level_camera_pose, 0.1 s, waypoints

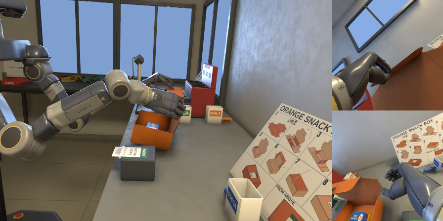R 31 199 821, 23 50 83, 96 0 -27, 30, tips 15 24 124, 21 70 125, 4 70 125, -12 70 122, -28 73 109. L 30 182 1086, 92 38 -1, -38 92 11, 0, tips 15 -39 124, 20 -53 126, 4 -52 124, -12 -50 122, -27 -50 109. Base. Camera 1204, 1 25 97, 100 -6 0
R508550455523550583596500473030t500500500i500500500m500500500r500500500l500500500 L508545522592538499462592511000t500500500i500500500m500500500r500500500l500500500 B500500500

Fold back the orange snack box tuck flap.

Rm500499500r500501500 L508549522594533499468594510000t502485494i500511496m500501500r501503499
